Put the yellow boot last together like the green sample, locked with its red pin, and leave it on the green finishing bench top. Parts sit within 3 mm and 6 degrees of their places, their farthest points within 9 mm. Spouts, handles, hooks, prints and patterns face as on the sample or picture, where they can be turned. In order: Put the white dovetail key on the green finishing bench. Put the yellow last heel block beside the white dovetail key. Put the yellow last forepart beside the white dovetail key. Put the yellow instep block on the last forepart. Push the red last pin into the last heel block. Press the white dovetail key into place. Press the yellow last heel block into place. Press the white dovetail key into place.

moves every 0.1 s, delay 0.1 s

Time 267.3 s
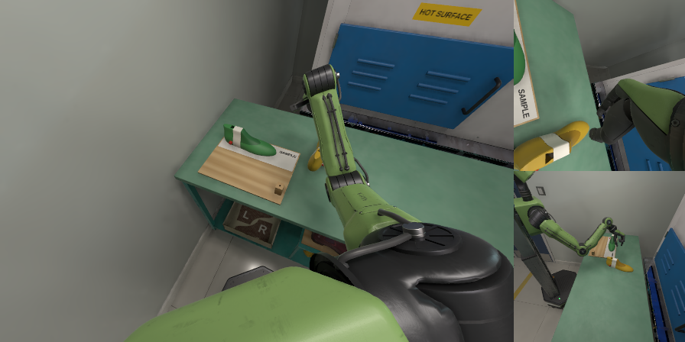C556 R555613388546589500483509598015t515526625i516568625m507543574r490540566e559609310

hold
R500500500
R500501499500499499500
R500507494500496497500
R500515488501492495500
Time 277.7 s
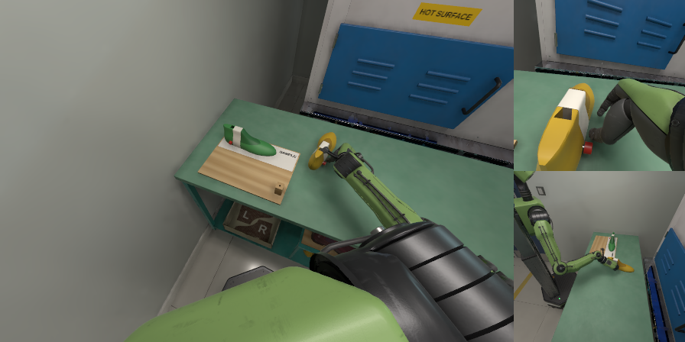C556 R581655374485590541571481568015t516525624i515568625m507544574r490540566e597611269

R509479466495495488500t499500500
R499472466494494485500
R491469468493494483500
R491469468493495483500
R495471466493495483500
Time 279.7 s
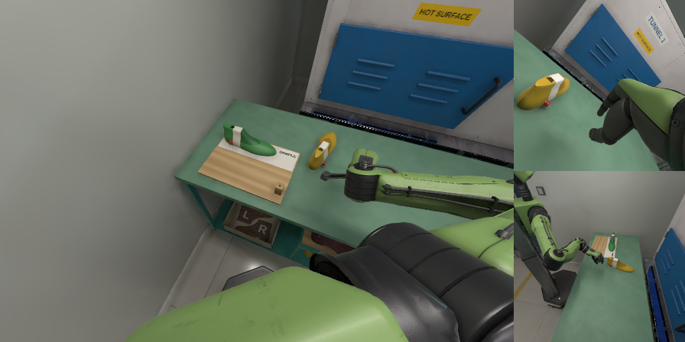C556 R582628339531592523541465584016t515525624i515568625m507544574r490540566e619566275

hold
hold
hold
hold
hold
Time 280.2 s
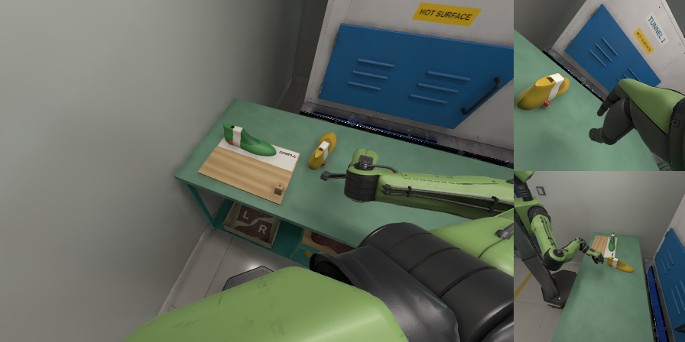C556 R582628339531592523541465584016t515525624i515568625m507544574r490540566e619566275

done
